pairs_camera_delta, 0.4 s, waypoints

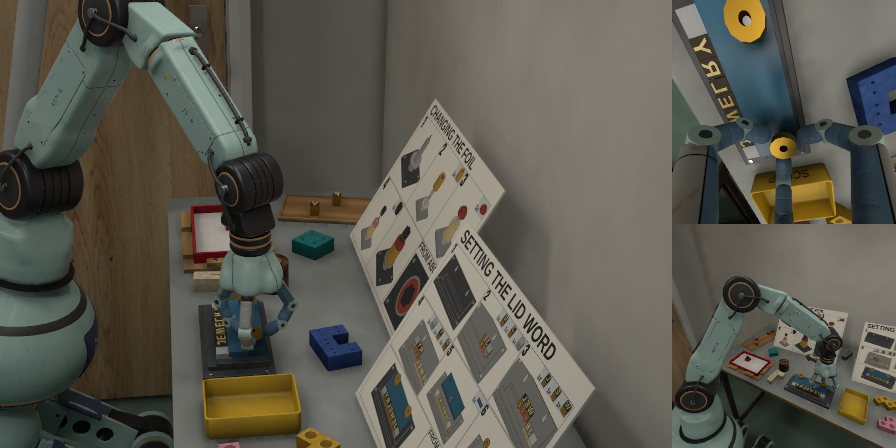R -124 170 1668, -1 91 42, 82 25 -52, 31, tips 0 -24 132, 20 12 132, -20 11 132. Base. Camera 901, 1 -91 -42

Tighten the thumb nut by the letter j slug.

position x=+0 y=+0 z=+0 rotation rx=+0.7 ry=-49.6 rz=-23.1 grip=-1 thumb thumb_x=+0 thumb_y=+0 thumb_z=+0 index index_x=+0 index_y=+0 index_z=+0 middle middle_x=+1 middle_y=+0 middle_z=+0 | base forward=+0 left=+0 turn_left=+0.0
